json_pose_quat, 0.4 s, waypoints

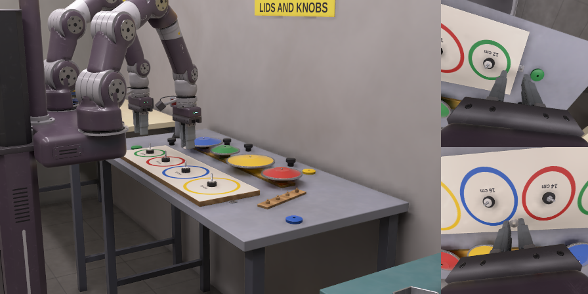R 393 -29 86, 1 -1 -100, -10 99 -1, 18. L 357 254 84, 0 0 -100, -6 100 0, 33. Base. Camera -447 -1621 512, 50 83 -24, 86 -52 -1
{"right": {"position": [0.393, -0.029, 0.086], "rotation": [0.004, -0.050, 0.999, -0.007], "gripper": 0.018}, "left": {"position": [0.357, 0.254, 0.084], "rotation": [0.001, -0.028, 1.000, 0.001], "gripper": 0.033}, "base": [0.000, 0.000, 0.000]}

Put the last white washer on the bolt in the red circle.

{"right": {"position": [0.363, 0.052, 0.077], "rotation": [0.002, -0.066, 0.998, 0.000], "gripper": 0.013}, "left": {"position": [0.356, 0.268, 0.084], "rotation": [0.001, -0.028, 1.000, 0.002]}}
